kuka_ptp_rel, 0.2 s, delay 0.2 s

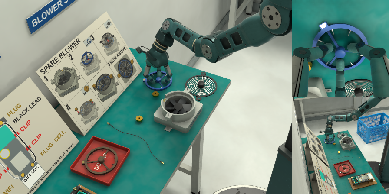R joints 2 37 47 40 -81 92, 579 56 16, -1 0 -100, -15 -99 0, 35, tips 0 -26 152, 22 13 152, -23 13 152. Torso joints 727. Camera -400 712 1076, 61 -36 -70, -57 -82 -7

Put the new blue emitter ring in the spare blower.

GRIP(26.7)
SET_thumb({thumb_x 0.0, thumb_y 5.6, thumb_z 0.0})
SET_index({index_x -4.5, index_y -2.0, index_z -0.1})
SET_middle({middle_x 3.7, middle_y -2.5, middle_z -0.1})
